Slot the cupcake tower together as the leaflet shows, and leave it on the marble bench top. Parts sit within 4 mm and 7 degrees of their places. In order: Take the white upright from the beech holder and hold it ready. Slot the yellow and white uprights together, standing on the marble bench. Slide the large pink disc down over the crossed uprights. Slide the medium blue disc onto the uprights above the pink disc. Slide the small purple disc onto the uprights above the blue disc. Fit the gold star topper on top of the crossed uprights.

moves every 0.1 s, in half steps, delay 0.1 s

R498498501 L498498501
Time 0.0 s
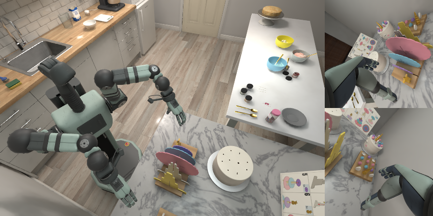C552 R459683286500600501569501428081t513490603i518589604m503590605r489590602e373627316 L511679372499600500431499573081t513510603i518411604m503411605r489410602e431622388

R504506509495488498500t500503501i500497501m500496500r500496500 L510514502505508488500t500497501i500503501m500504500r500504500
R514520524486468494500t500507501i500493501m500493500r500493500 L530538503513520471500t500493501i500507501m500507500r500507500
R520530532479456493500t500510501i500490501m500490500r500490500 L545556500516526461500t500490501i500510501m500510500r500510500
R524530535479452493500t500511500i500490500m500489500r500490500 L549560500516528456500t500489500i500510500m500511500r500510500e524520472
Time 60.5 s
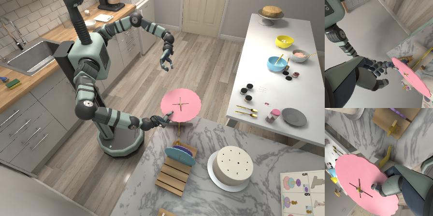C552 R509699395568486572517598504000t513532604i517543606m503543604r489541602e409642361 L507667461548539421588481544019t513477605i518445605m504445605r489444602e452623537

R491544505
R495530504
hold
hold
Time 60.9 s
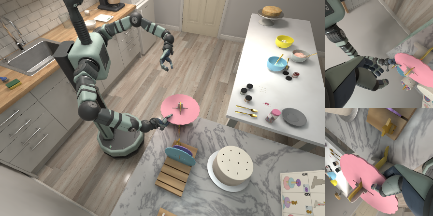C552 R508707396570486570517598503000t513532604i517543606m503543604r489541602e412644361 L507667461548539421588481544019t513477605i518445605m504445605r489444602e452623537

hold
hold
hold
R498496501
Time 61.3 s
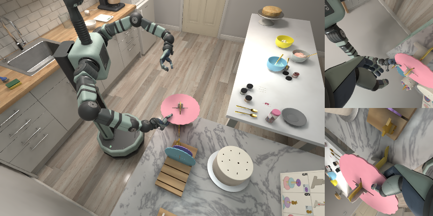C552 R508707396570486570517598503000t513532604i517543606m503543604r489541602e412644361 L507667461548539421588481544019t513477605i518445605m504445605r489444602e452623537

hold
R498496501
hold
hold
R496524501
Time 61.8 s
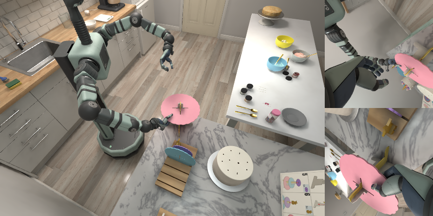C552 R508707396570486570517598503000t513532604i517543606m503543604r490541602e412644361 L507667461548539421588481544019t513477605i518445605m504445605r489444602e452623537

R496552501500502500500
R497566503
R497564503
R496564501497502500500
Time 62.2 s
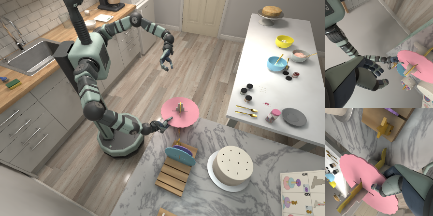C552 R508716396571486569517599503000t513532604i517543606m503543604r490541602e417648363 L507667461548539421588481544019t513477605i518445605m504445605r489444602e452623537

R496558501
R497534503t503530483i498477487
R497510503
hold
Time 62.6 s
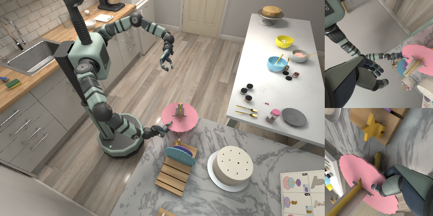C552 R508728396571487569517599502000t513532604i517543606m503543604r490541602e423655367 L507667461548539421588481544019t513477605i518445605m504445605r489444602e452623537

R497496503
R497500503
R498516501
R498534501501498502500
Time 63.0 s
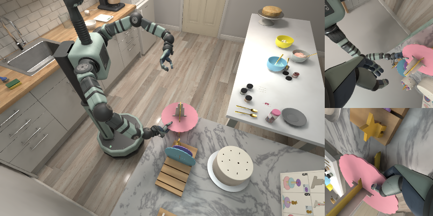C552 R508728396571487569517599501000t513532604i517543606m503543604r490541602e423655367 L507667461548539421588481544019t513477605i518445605m504445605r489444602e452623537

R498546504500498503500
R498546504498500504500
R497534503492500509500
R497522503486500514500
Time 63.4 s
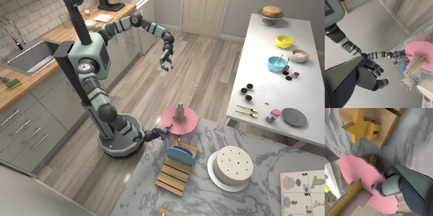C552 R508737396571489569515599501000t513532604i517543606m503543604r490541602e427662370 L507667461548539421588481544019t513477605i518445605m504445605r489444602e452623537

R497516503481500518500
R497516503480500519500
R498516501481500518500
R498514501483500517500
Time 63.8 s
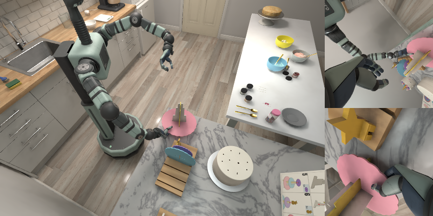C552 R508743396571506570502599489000t513532604i517543606m503543604r489541602e430658372 L507667461548539421588481544019t513477605i518445605m504445605r489444602e452623537

R497508503489500512500
hold
hold
R498500501t502523489i498482491r501496498
